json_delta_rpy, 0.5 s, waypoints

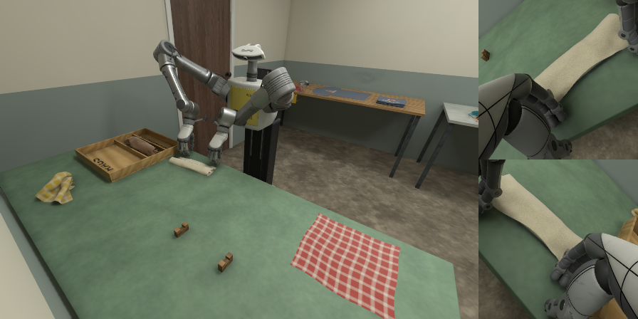R 497 -99 843, -17 -5 -99, 95 27 -17, 27, tips 15 29 134, 25 72 135, 6 73 135, -12 73 131. L 466 80 843, -18 -2 -98, -98 -10 18, 27, tips 15 -29 134, 25 -72 135, 7 -72 135, -12 -73 131. Base. Camera 1196 766 1410, -70 -52 -50, -61 79 3

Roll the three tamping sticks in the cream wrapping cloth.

{"right": {"position": {"x": 3.2, "y": 1.8, "z": 3.4}, "rotation": {"roll": -0.1, "pitch": -0.1, "yaw": 0.0}, "grip": 0.28, "thumb": {"thumb_x": -0.5, "thumb_y": -2.1, "thumb_z": 0.0}, "index": {"index_x": 0.0, "index_y": 1.5, "index_z": 0.0}, "middle": {"middle_x": 0.0, "middle_y": 1.5, "middle_z": 0.0}, "ring": {"ring_x": 0.0, "ring_y": 1.5, "ring_z": 0.0}}, "left": {"position": {"x": 2.9, "y": 3.6, "z": 2.9}, "rotation": {"roll": -0.1, "pitch": -0.1, "yaw": -0.3}, "thumb": {"thumb_x": 0.1, "thumb_y": 0.0, "thumb_z": 0.0}, "index": {"index_x": 0.0, "index_y": 0.7, "index_z": 0.0}, "middle": {"middle_x": 0.0, "middle_y": 0.5, "middle_z": 0.0}, "ring": {"ring_x": 0.0, "ring_y": 0.7, "ring_z": 0.0}}, "base": {"forward": -0.1, "left": 0.1, "turn_left": 0.0}}
